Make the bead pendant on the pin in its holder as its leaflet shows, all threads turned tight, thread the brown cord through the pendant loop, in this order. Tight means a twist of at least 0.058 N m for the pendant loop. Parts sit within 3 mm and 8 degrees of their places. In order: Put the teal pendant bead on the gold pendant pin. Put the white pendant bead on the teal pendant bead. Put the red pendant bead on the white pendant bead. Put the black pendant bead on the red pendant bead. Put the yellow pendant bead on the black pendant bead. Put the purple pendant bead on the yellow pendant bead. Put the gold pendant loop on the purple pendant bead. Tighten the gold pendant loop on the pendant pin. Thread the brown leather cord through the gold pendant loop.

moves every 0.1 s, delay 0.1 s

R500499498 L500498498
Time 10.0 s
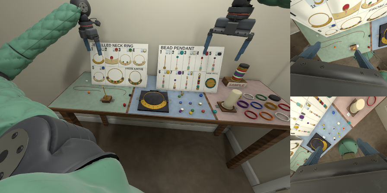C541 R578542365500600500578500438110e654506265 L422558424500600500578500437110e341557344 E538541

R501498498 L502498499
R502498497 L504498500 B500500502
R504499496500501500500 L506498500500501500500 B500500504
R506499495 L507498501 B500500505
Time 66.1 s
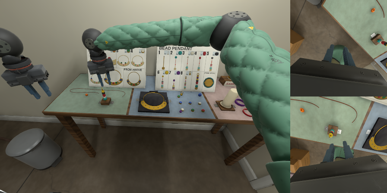C541 R451584374500600500593500536028e576517354 L389578343500600500590500544030e308570261 E507541

R553507490499513500500e544502492
R553508489499513499500e546502490
R553508489500513499500
R552508490500513500500
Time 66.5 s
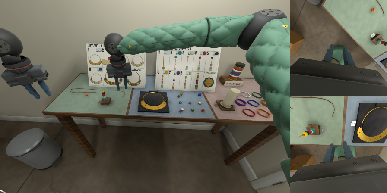C541 R472587369500600500599500517028e596515350 L388578343500600500590500544030e307570260 E507541

R553508490500514500500
R553507490499513500500e545503482
R552507490499513500500
R551507489500513499500
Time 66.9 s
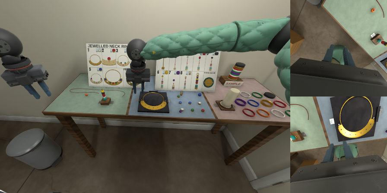C541 R495591365499600500600501497028e618516342 L388578343500600500590500544030e307570260 E507541

R552507489500513499500
R552507490500512500500e542506474
R553508490500513500500e543506471
R554507490500514499500e543508469
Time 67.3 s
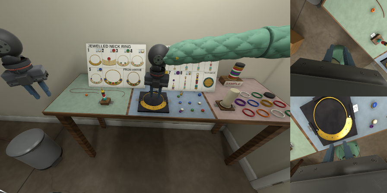C541 R516595361500600500598501478028e637518330 L388578344500600500590500544030e307571260 E507541

R552509490499514499500e540510469
R552511490499514500500e538512467
R545516491500513500500e532513471
R537521492500513499500
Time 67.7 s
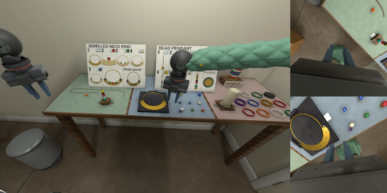C541 R539599356500600500591500458028e656522315 L388578344500600500590500544030e307571261 E507541

R523525494500511499500
R512526498500508500500
R505519499500504500500
R502510499
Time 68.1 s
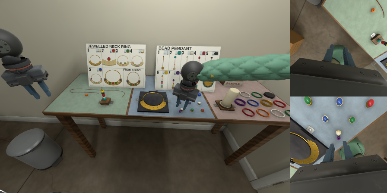C541 R549610355500600500583500444028e663528308 L388578344500600500590500544030e306571261 E507541

R501503499
hold
hold
R500499499
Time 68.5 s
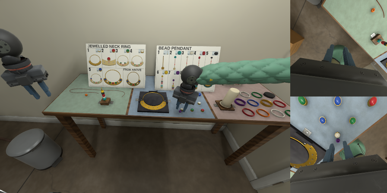C541 R550613354500600500582500443028e664530308 L388578344500600500590500544030e306571261 E507541

hold
hold
R501505499
R501511499e497505505
R501513499e495504506
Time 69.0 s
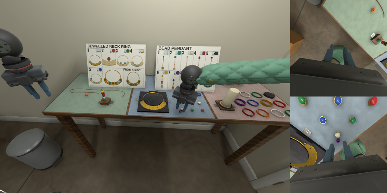C541 R550614354500600500582500443028e664530309 L388578344500600500590500544030e306571261 E507541

R500512500e498506505
R500507500
hold
hold
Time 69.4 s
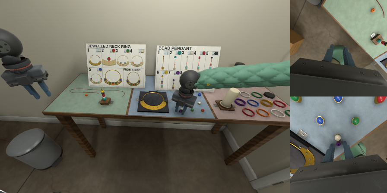C541 R550619355500600500582500443028e663532310 L388578344500600500590500544030e306571261 E507541

R501498498500499500480
hold
hold
hold
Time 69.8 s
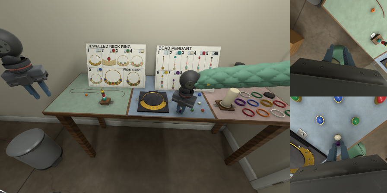C541 R550619354500600500583500444013e663532310 L388578344500600500590500544030e306571261 E507541

hold
R501499499500500500495
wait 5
R500497500
R500494500
R500488499
R497481499
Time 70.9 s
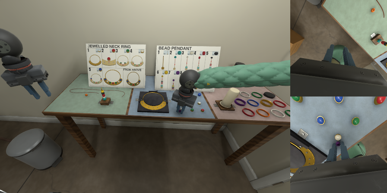C541 R550618355500600499583499444013e663532310 L388578344500600500590500544030e306571261 E507541

R487476501501497500500
R475474504500493500500e481485519
R464473507500489500500e470483528
R456474507500488500500e464484532
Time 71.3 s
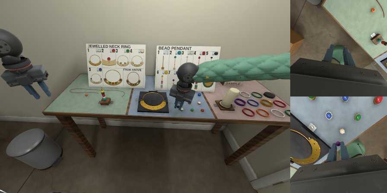C541 R544609356500600500585500448013e659527313 L388578344500600500590500544030e306571261 E507541

R453474507500487501500e461486532
R452474508500487501500
R452473508501486501500
R451475507501486500500
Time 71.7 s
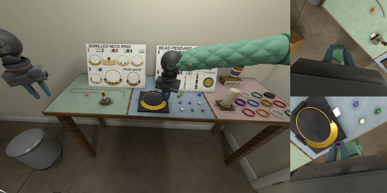C541 R524599360500600500594500465013e644520326 L388578344500600500590500544030e307571261 E507541

R452477508500487500500e454489527
R449479509500487500500e451491527
R449482509500486501500e451495525
R448484508500486501500e450498524
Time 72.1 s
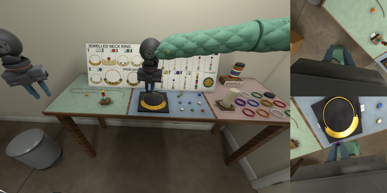C541 R503589364501600500599499485013e624514337 L388578344500600500590500544030e307571261 E507541

R448487508501486501500e448499522
R448490508501487500500
R447493509501487500500
R447495509501487501500
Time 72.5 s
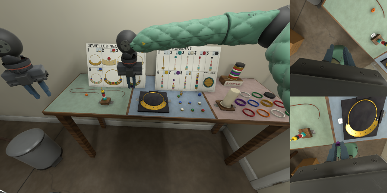C541 R480583368500600500600500506013e603512347 L388578344500600500590500544030e307570261 E507541

R446497509500486501500e444506515
R448498509500487501500e444506512
R449498509501487501500
R454500508501488500500
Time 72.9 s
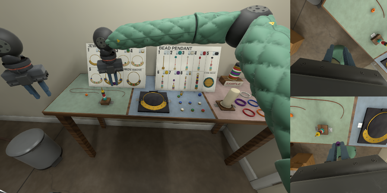C541 R457582373500600499597500526013e581514353 L388578343500600500590500544030e307570261 E507541

R464503506501490500500
R476506503501492501500
R488506501501495501500
R496505500500497501500
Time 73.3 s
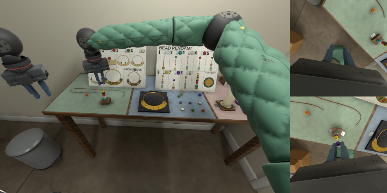C541 R441584376500600500591500540013e566517355 L389578343500600500590500544030e308569261 E507541

hold
R501500499
hold
hold
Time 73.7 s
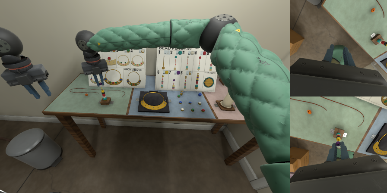C541 R439586376499600500590501543013e564519356 L389578343500600500590500544030e307570261 E507541

hold
R501501498
R502504497
R502505497
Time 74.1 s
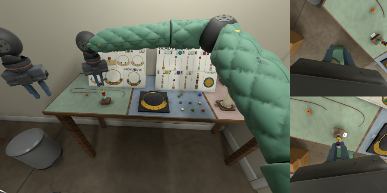C541 R439587376499600500590501543013e564519356 L389578343500600500590500544030e307570261 E507541

R502505497
R501505497
R501505498
R501506499
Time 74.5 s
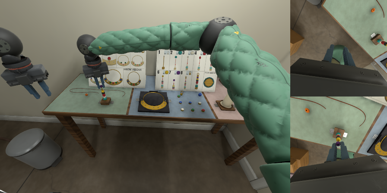C541 R440590375499600500590501543013e565521356 L389578343500600500590500544030e307570261 E507541

R501507499
R501508499
R501509499
R501505499501500500500
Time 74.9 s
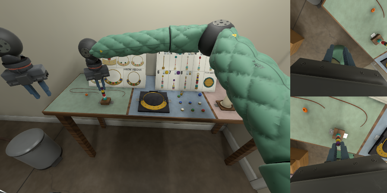C541 R440593375499600500590501543013e564523357 L389578343500600500590500544030e307570261 E507541

hold
hold
R501498498500500500513
hold
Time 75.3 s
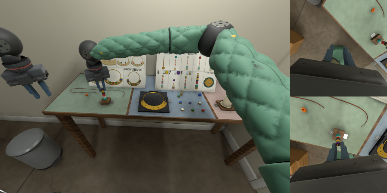C541 R440595375499600501590500543013e564523357 L389578343500600500590500544030e307570261 E507541

hold
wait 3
R500497499
R501493499
R501484499
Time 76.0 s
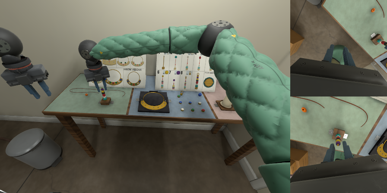C541 R440594375500600501590500543026e564523357 L389578343500600500590500544030e307570261 E507541

R503475499500500500503e497490498
R512473501e505488497
R524475503
R540488506500501500500
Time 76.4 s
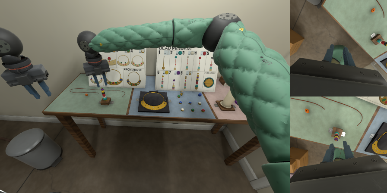C541 R443585376500600501590500543029e567518355 L389578343500600500590500544030e308570261 E507541

R552499509
R558505509
R555505508500501500500e544506494
R554505508e543505492
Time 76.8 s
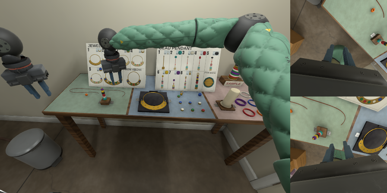C541 R464585379499600501591500542029e585518353 L389578343500600500590500544030e307569261 E507541

R554504508e543506490
R554505508499501499500e542509489
R556505509e542509487
R555505509500501500500e540509486
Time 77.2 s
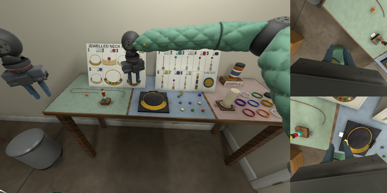C541 R488588383500600500591500541029e606520348 L388578343500600500590500544030e307571260 E507541

R554505508500501500500e540509484
R555505508e538509483
R554505508500501499500e537510482
R554504509e536510481
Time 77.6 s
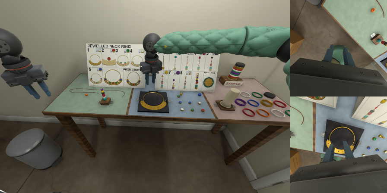C541 R511590387500600500592500540029e625523339 L388578343500600500590500544030e307571260 E507541

R555505509500501500500e536510479
R556505509500501500500e533510479
R555505508e530509479
R556506509500501499500e528509479
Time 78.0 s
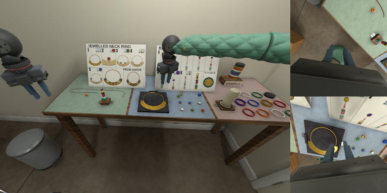C541 R534593391500600500592500538029e642526329 L388578343500600500590500544030e307571260 E507541

R555507508e528511478
R548513507500501500500e523514482
R541519506e518515486
R526524504e509515494
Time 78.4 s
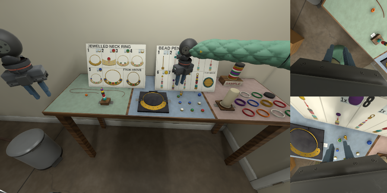C541 R556599394500600500593500537029e655531318 L388578344500600500590500544030e306571260 E507541

R515526502500501499500e503515500
R505520500e498510504
R501511499
hold
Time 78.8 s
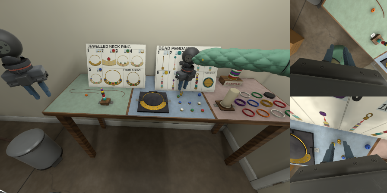C541 R561608395500600500593500536029e658535316 L388578344500600500590500544030e306571260 E507541

R501500499
hold
R501499499
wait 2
R500504499500499501500
R500510499500498501500
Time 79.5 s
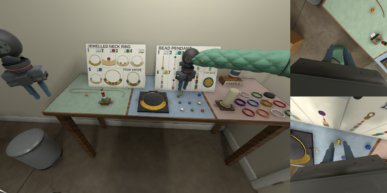C541 R561609395501600500593499536029e658536316 L388578344500600500590500544030e306571260 E507541

R501516499500498501500
R501519499
R501518498
R500512499
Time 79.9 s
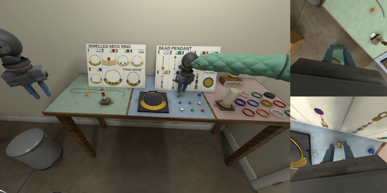C541 R561616395499600500592501538029e658540316 L388578344500600500590500544030e306571260 E507541

R500506499
R500506498500500500479
hold
hold
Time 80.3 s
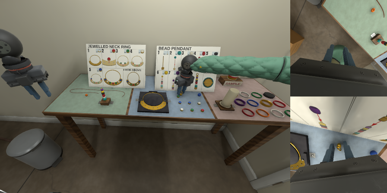C541 R561618396499600500592501538029e658541317 L388578344500600500590500544030e307571261 E507541

hold
hold
hold
hold
hold
